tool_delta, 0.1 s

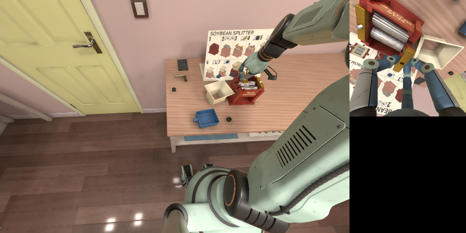R 351 444 460, -2 97 25, -100 0 -6, 10, tips 0 -28 146, 6 1 147, -5 1 147. Base. Camera 620, 0 89 46, 100 0 0

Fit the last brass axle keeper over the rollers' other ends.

R505503512496501499503t500508497i485494490m515494491 B500500500
